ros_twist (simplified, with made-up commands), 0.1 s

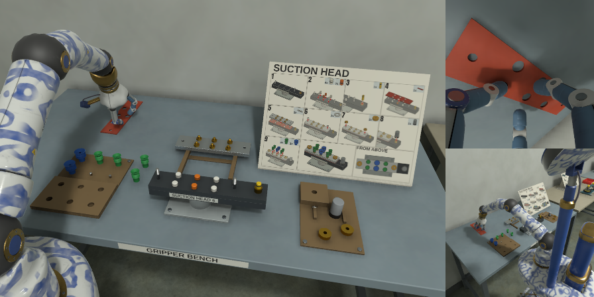R 758 -14 874, 40 -1 -92, 92 -2 40, 38, tips 0 -26 146, 24 14 147, -24 14 146. Base. Camera -269 -347 1494, 81 -1 -59, 0 -100 1

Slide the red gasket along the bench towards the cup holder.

twist: {linear: {x: -0.050, y: -0.002, z: -0.003}, angular: {x: 0.00, y: 0.00, z: 0.00}}
gripper: {position: 0.040}
thumb: {thumb_x: 0.000, thumb_y: 0.000, thumb_z: 0.000}
index: {index_x: 0.000, index_y: 0.000, index_z: 0.000}
middle: {middle_x: 0.000, middle_y: 0.000, middle_z: 0.000}
cmd_vel: {linear: {x: 0.000, y: 0.000}, angular: {z: 0.00}}
